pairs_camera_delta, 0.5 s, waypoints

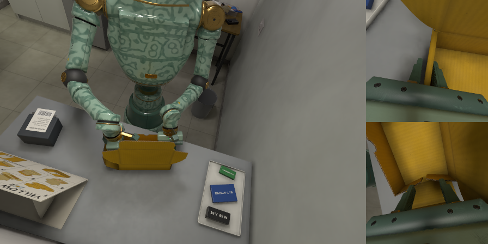R -266 116 872, -5 55 83, 3 83 -55, 56. L -60 163 952, -2 94 34, -100 1 -8, 22. Base. Camera 901, 19 -55 -82

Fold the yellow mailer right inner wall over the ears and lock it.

R: position x=+5 y=-36 z=-57 rotation rx=-0.6 ry=+4.6 rz=+4.9 grip=-33 | L: position x=-1 y=+7 z=+4 rotation rx=-1.3 ry=+0.0 rz=-1.1 | base forward=+0 left=+0 turn_left=+0.0
